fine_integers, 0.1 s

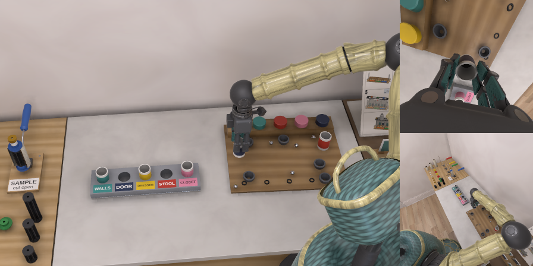R 686 -181 145, -1 0 -100, -86 51 1, 39. Base. Camera -207 633 1551, 54 -39 -75, -59 -81 0
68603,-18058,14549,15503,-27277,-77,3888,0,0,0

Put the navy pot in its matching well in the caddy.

71075,-13432,14498,15537,-27357,-99,3415,13,1,2
